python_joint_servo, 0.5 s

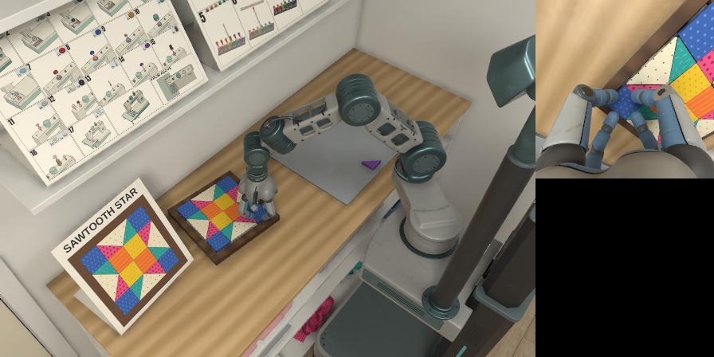R joints 40 -84 39 89 0 51 53, 504 199 48, 0 0 -100, 99 -15 0, 37, tips 0 -28 157, 28 0 158, 0 28 157, -28 0 158. Torso joints 530. Base. Camera -102 852 1229, 43 -49 -76, -76 -65 -1
arm.servo_j([0.697, -1.466, 0.688, 1.561, 0.001, 0.892, 0.920])
arm.gripper.move(0.037)
arm.move_thumb(0.000, -0.028, 0.157)
arm.move_index(0.028, 0.000, 0.158)
arm.move_middle(0.000, 0.028, 0.157)
arm.move_ring(-0.028, 0.000, 0.158)
torso.move(0.530)
base.move(0.000, 0.000, 0.000)

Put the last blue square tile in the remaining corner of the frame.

arm.servo_j([0.761, -1.518, 0.554, 1.530, 0.003, 1.054, 1.003])
arm.gripper.move(0.090)
arm.move_thumb(0.000, -0.054, 0.157)
arm.move_index(0.055, 0.000, 0.158)
arm.move_middle(0.000, 0.055, 0.157)
arm.move_ring(-0.054, 0.000, 0.158)
torso.move(0.531)
